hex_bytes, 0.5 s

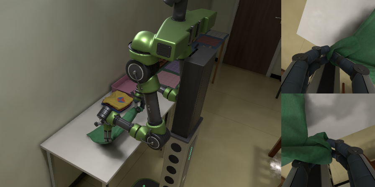R 85 1154 1524, 18 98 2, 69 -14 71, 0, tips 0 -4 146, 12 5 148, -12 4 147. L -112 1155 1191, 6 99 -16, 8 15 98, 0, tips 0 10 144, 12 -5 147, -12 -4 146. Base. Camera 1328, 4 55 83, 100 -8 0

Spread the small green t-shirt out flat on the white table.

55D873A2A7606AB815FFF80080080080080080080080080058571CA238DE6BB85EFFF800800800800800800800800800800800800
